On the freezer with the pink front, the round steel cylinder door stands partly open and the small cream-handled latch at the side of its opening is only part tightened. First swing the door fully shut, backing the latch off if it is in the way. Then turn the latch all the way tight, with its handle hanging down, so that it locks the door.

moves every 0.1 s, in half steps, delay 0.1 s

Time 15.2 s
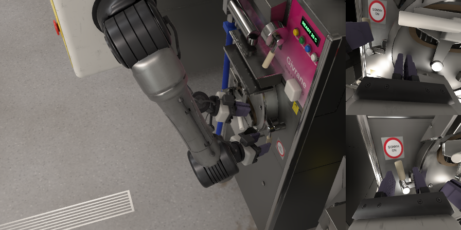C552 R564799454582529549446508584044e516720387 L552788481595530506494500600011e451728509

R417470451 L399470495
R433476460 L418474496
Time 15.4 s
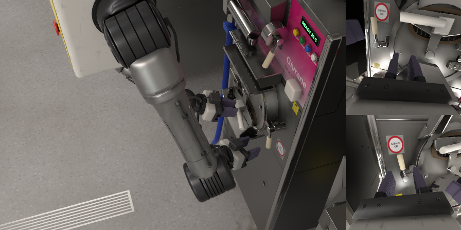C552 R554796448582530549446508584044e513718377 L541785481595530506494501600029e437729509

R453482471 L442482497
R478490485 L472490501
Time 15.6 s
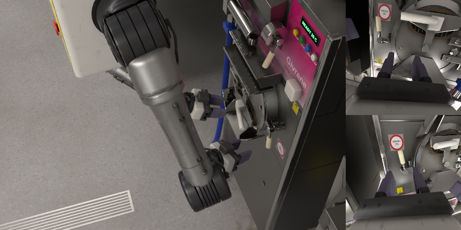C552 R547794444582530549446508584044e511717370 L532783480595530506494500600043e427728510

hold
R500500500
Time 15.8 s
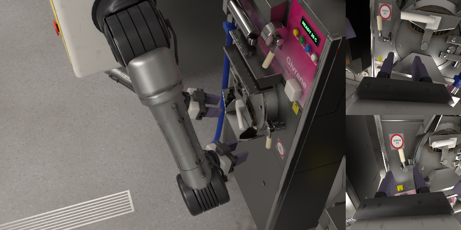C552 R545793443582529549446508584044e509716368 L530782480595530506494500600043e423728510

R499500501 L500500500
hold
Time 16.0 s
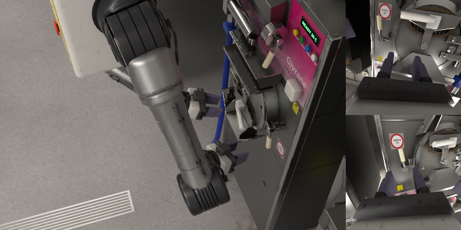C552 R545793443582529549446508584044e509716368 L530782480595530506494500600043e423728510

hold
hold
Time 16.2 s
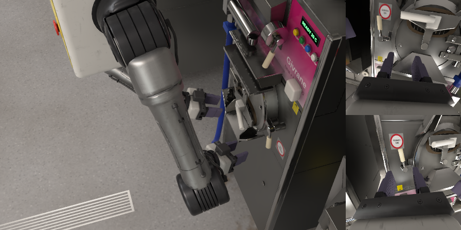C552 R545793443582529549446508584044e509716368 L530782480595530506494500600043e423728510

hold
hold
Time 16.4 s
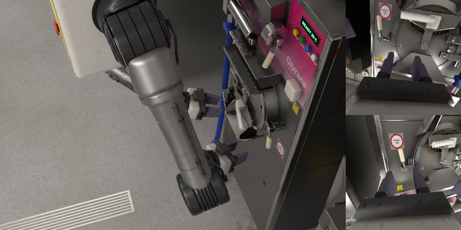C552 R545793443582529549446508584044e509716368 L530782480595529506494500600043e423728510

hold
hold
